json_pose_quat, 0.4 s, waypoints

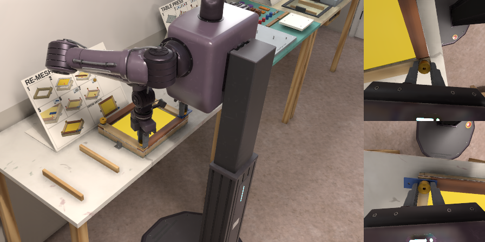R 226 -157 67, 0 -1 -100, -19 98 -1, 27. L 224 110 67, 0 0 -100, -94 33 0, 25. Base. Camera -575 1069 1131, 44 -66 -61, -80 -59 7
{"right": {"position": [0.226, -0.157, 0.067], "rotation": [0.000, -0.095, 0.995, -0.003], "gripper": 0.027}, "left": {"position": [0.224, 0.110, 0.067], "rotation": [0.002, 0.580, -0.815, 0.000], "gripper": 0.025}, "base": [0.000, 0.000, 0.000]}

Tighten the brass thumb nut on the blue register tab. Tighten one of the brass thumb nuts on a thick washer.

{"right": {"position": [0.225, -0.156, 0.067], "rotation": [-0.001, -0.094, 0.996, -0.002], "gripper": 0.000}, "left": {"position": [0.226, 0.110, 0.068], "rotation": [-0.001, 0.254, -0.967, 0.002], "gripper": 0.000}}
